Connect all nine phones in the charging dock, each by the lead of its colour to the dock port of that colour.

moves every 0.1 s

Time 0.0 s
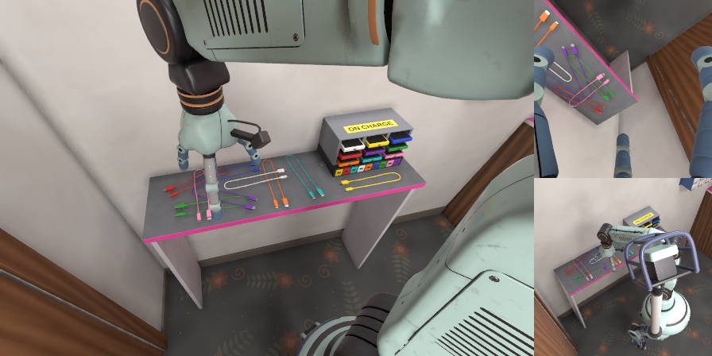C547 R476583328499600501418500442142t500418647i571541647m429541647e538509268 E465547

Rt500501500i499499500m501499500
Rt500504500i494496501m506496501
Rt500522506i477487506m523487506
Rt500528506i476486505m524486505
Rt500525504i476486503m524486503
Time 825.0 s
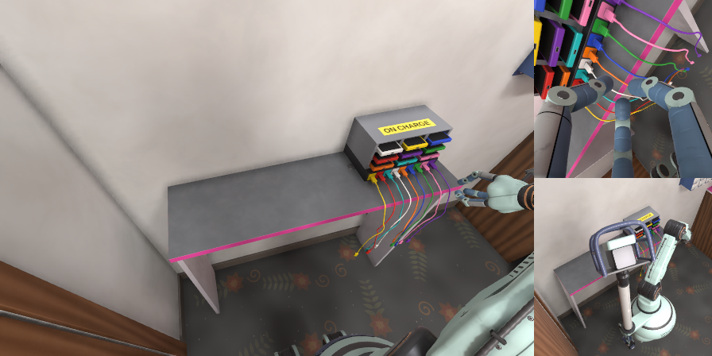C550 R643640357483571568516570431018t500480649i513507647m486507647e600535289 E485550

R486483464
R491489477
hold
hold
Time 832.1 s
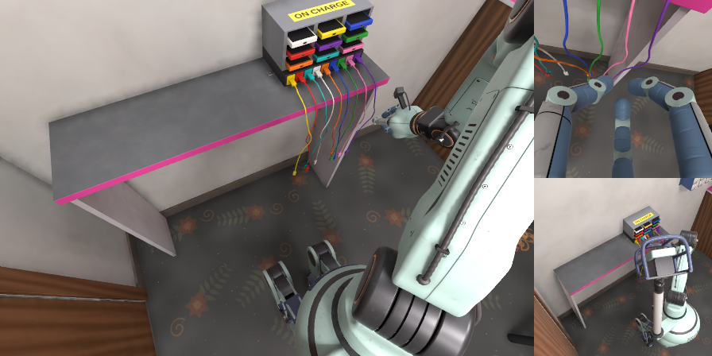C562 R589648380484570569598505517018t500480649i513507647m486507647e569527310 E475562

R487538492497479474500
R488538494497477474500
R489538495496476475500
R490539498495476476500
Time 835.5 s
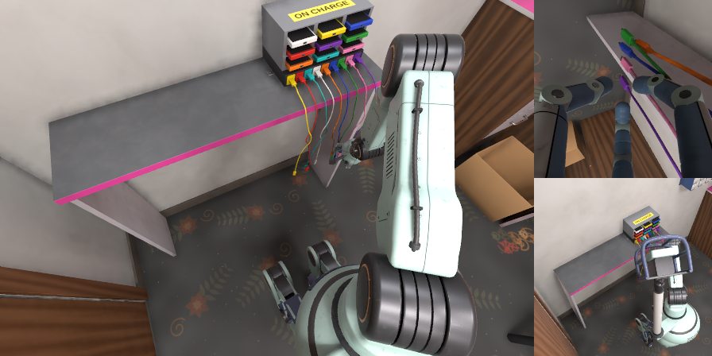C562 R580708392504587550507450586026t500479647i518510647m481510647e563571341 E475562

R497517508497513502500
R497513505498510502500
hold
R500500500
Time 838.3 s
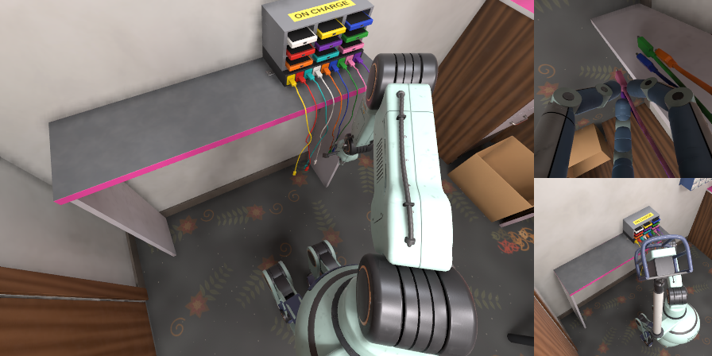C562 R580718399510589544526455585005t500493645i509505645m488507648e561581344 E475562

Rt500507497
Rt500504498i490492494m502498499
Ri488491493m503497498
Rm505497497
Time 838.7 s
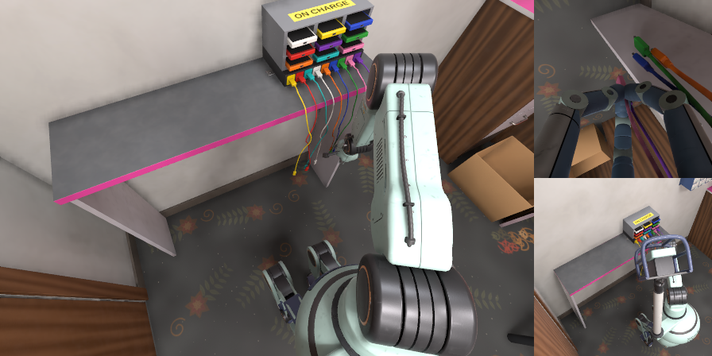C562 R580718399510589544526455585000t500495645i505505645m490505647e561581344 E475562

Rm506496497
Rm507497496
Rm508497496
Rm509497495
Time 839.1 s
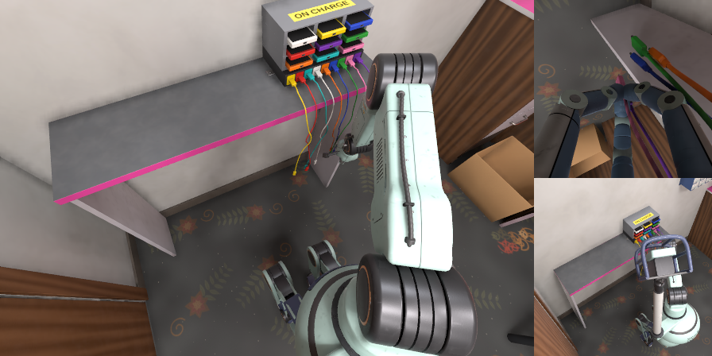C562 R580718399510589544526455585000t500495645i505504645m490505647e561581344 E475562

Rm510497494
Rt500490501i506502500m497504497
Rt500484502i512505501m491507499
Ri512506502m491507499
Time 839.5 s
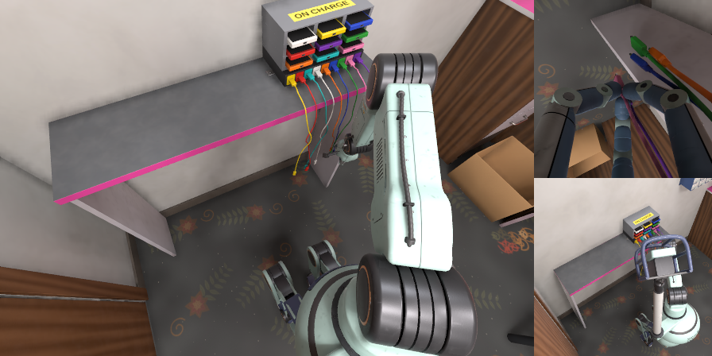C562 R580718399510589544526455585010t500486646i509505645m488507645e561581344 E475562

Rt500493501i509505502m491505501
Rm497501501
Rm500499501
hold
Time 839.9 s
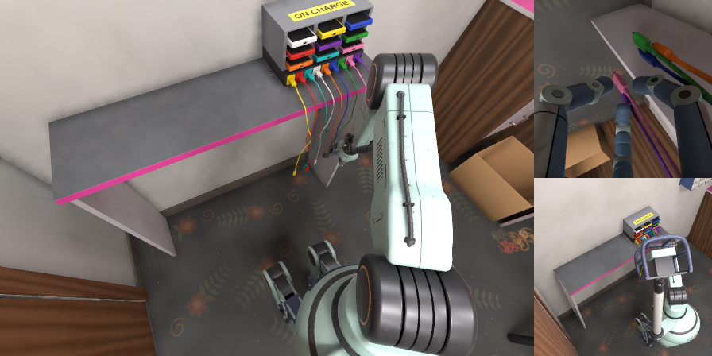C562 R580718399510589544526455585026t500479647i518510646m481511646e561581344 E475562

hold
hold
hold
R498490495500501501500
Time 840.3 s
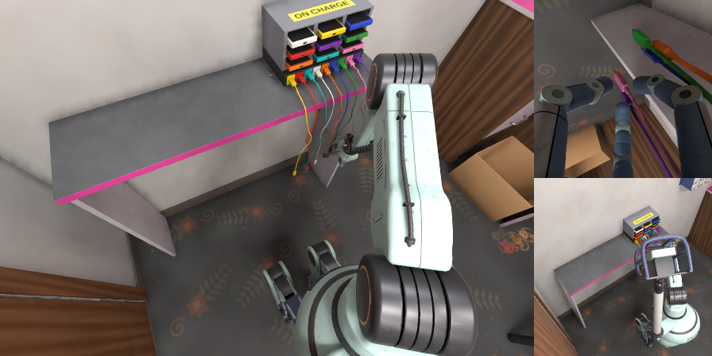C562 R580718399510589544526455585026t500479647i518510646m482510646e561581344 E475562

R496481490500502501500
R497486492500502501500
R499496497
hold
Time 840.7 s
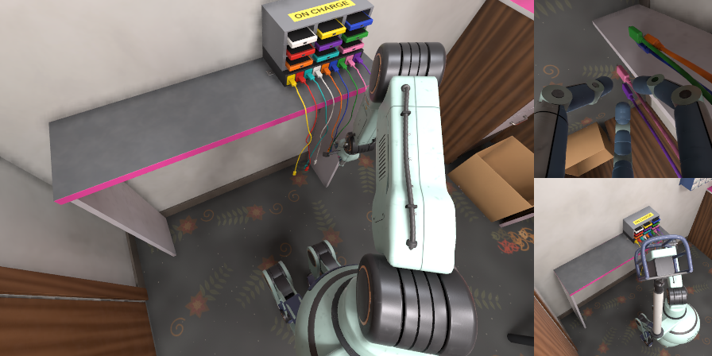C562 R579713396509589544529455585026t500479647i518510646m482510646e560576343 E475562

hold
hold
hold
hold
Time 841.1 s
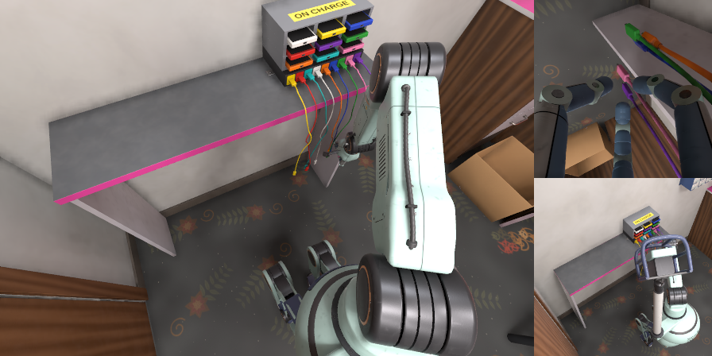C562 R579713396509589544529455585026t500479647i518510646m482510646e560576343 E475562

hold
hold
R500502500
hold
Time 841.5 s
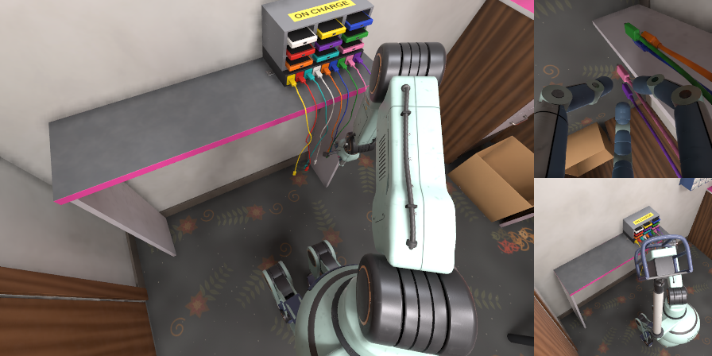C562 R579713396509589544529455585026t500479647i518510646m482510646e560576343 E475562

hold
hold
R501502502
R501504503499501500500
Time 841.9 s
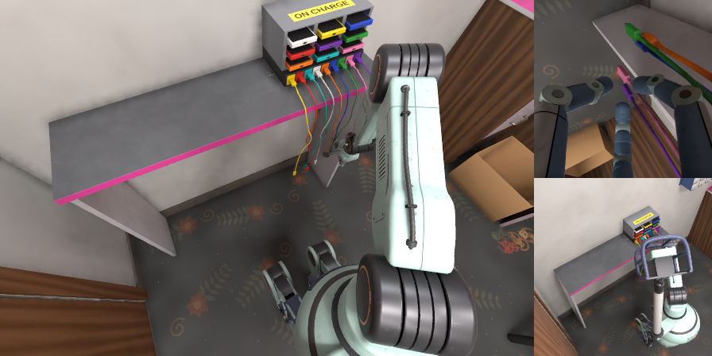C562 R579714396509589544529455585026t500479647i518510646m482510646e560577343 E475562

R501505503
R501505502
R501505503
R501504503500501500500
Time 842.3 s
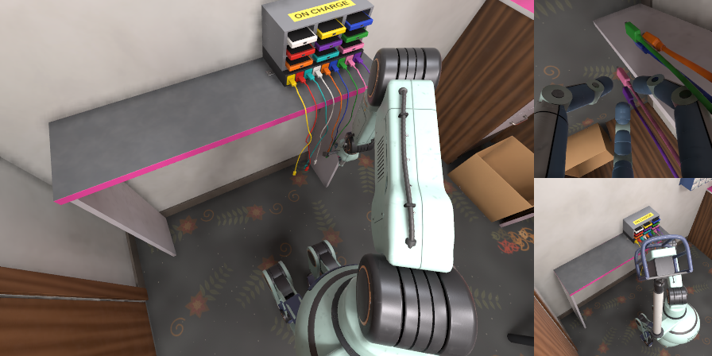C562 R579716397510590543530456585026t500479647i518510646m482510646e560579344 E475562

R501504503
R501504503
R501503502
hold
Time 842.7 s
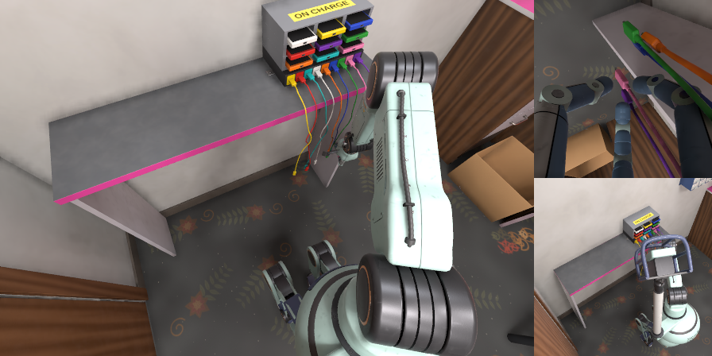C562 R580718399510590543530456585026t500479647i518510646m482510646e560581344 E475562

hold
hold
Rt500520496i485492496m510495500
hold
Ri486492495
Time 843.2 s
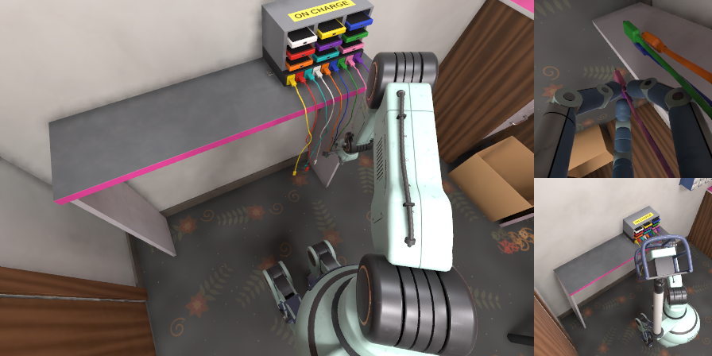C562 R580718399510590543530456585004t500494644i508505644m488507647e561581344 E475562

Rt500506498
Rt500504498i494495497
Rm501499500
hold
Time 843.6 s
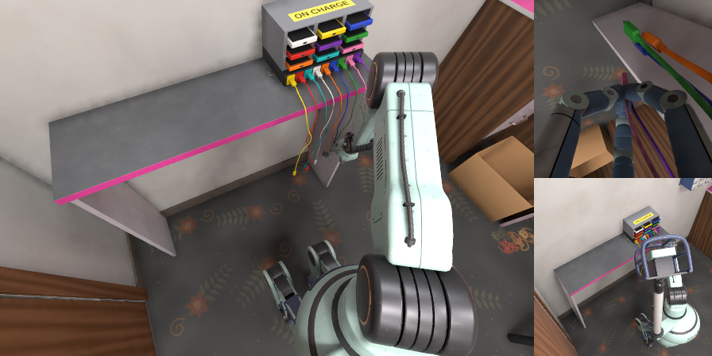C562 R580718399510590543530456585000t500496645i506505645m490506647e561581344 E475562

hold
hold
Rt500483502i512505502m492505499
hold
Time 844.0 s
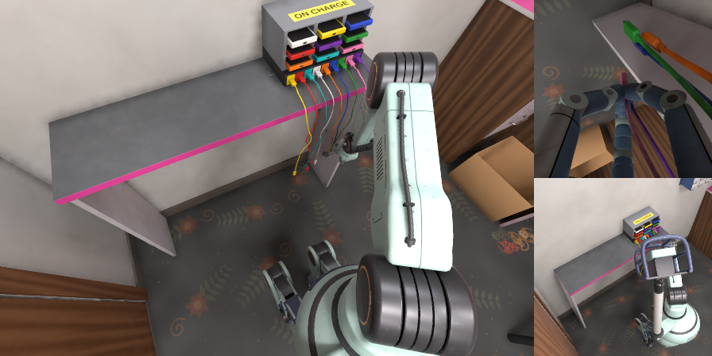C562 R580718399510590543530456585004t500493645i508505645m489506647e561581344 E475562

hold
Ri505503501
Rt500499500
hold
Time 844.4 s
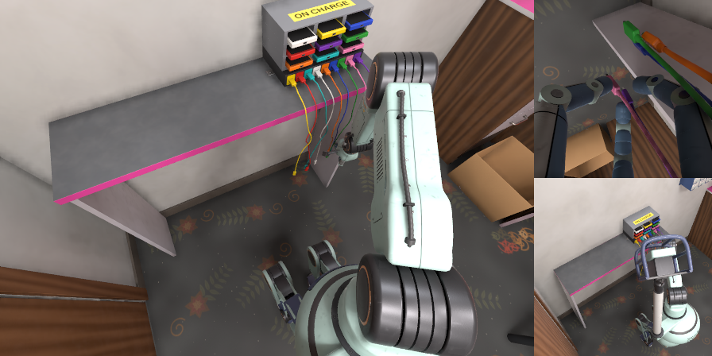C562 R580718399510590543530456585025t500479646i518510647m483510646e561581344 E475562

hold
hold
hold
R498492495
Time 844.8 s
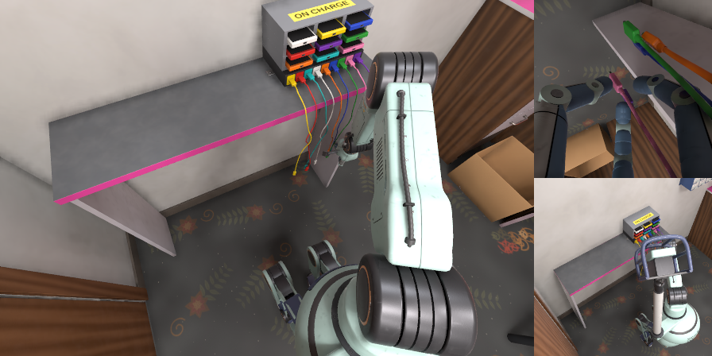C562 R580718399510590543530456585026t500479646i518510647m482511646e561581344 E475562

R498490494500501501500
hold
R500500500500500500500
hold
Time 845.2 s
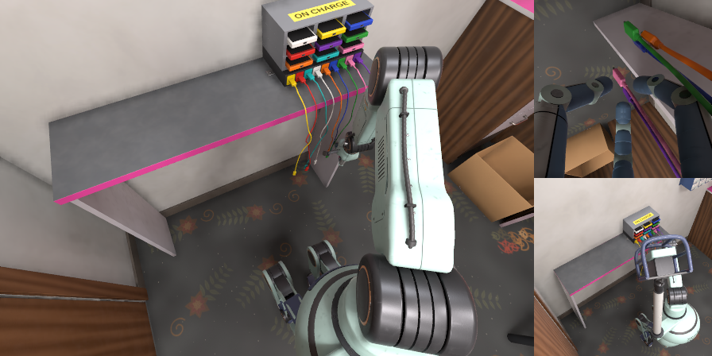C562 R579715397510590543531456584026t500479646i518510647m482511646e560578343 E475562

R500500500
hold
hold
hold
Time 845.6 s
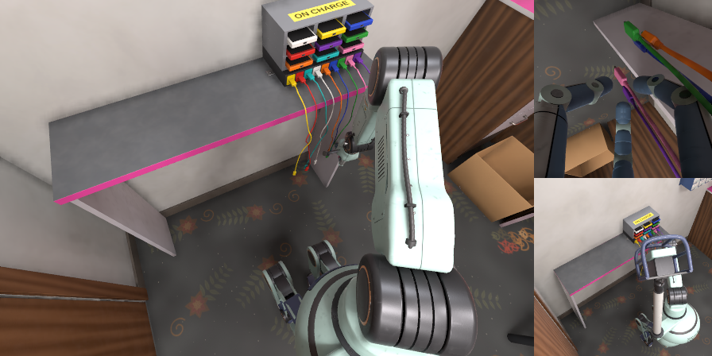C562 R579715397510590543531456584026t500479646i518510647m482511646e560578343 E475562

hold
hold
hold
R500501498
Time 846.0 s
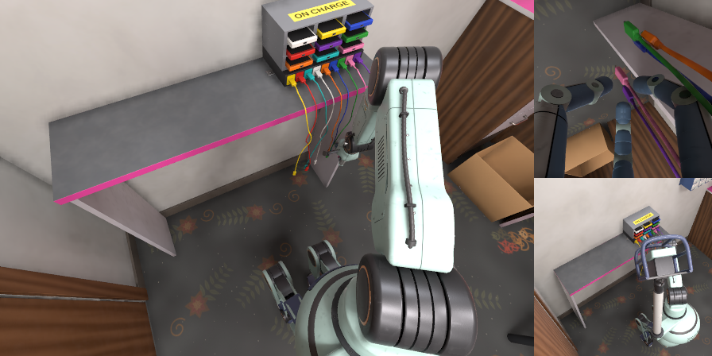C562 R579715397510590543531456584026t500479646i518510647m482511646e560578343 E475562

R500502498
hold
hold
hold
R500501502
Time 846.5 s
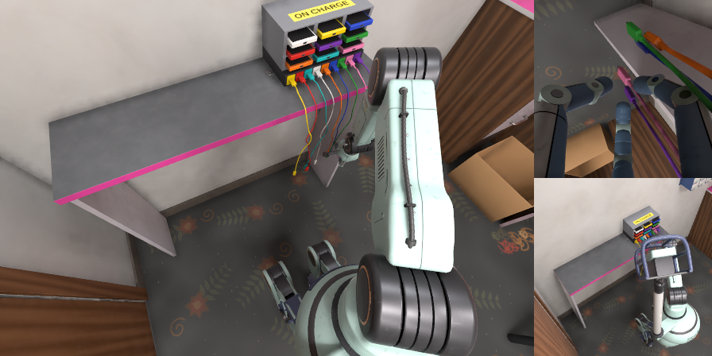C562 R579716397510590543531456584026t500479646i518510647m482511646e560578344 E475562

R501503503499500500500
R501505503
R501505503
R501504503
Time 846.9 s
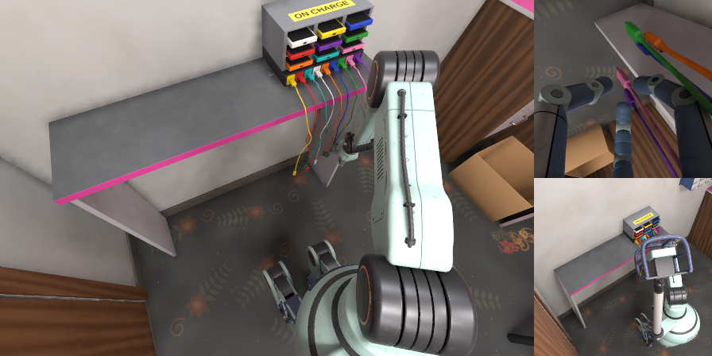C562 R580717398510590542531457585026t500479646i518510647m482511646e561580344 E475562

R501504503
hold
hold
hold
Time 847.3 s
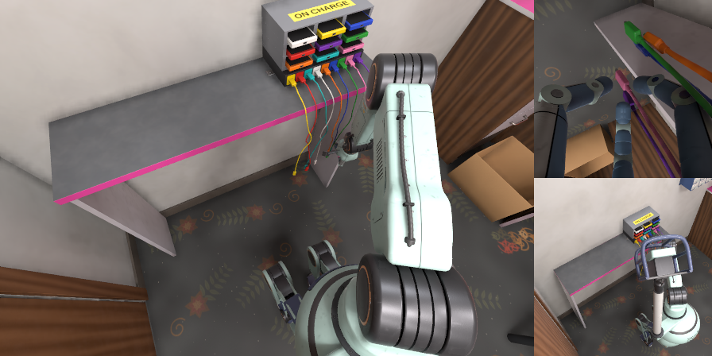C562 R580719399510590542531457585026t500479646i518510647m482511646e561581344 E475562

R500500500t500520496i485491496m509494501
hold
Ri485492495m508495500
Rt500508497i490494496
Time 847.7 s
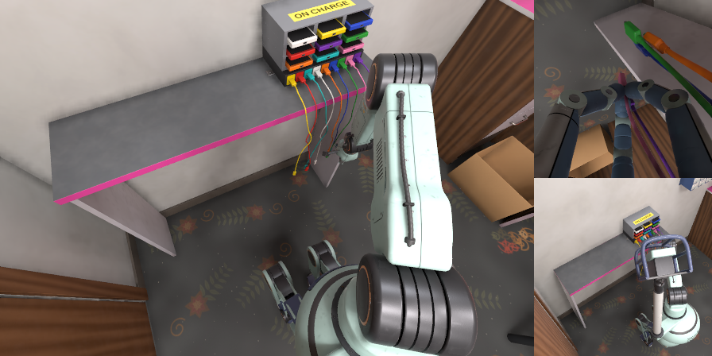C562 R580719399510590542531457585002t500494645i508506646m490505647e561582344 E475562

Rt500511495i485490491
hold
Rt500507496i486490491
Rt500505497
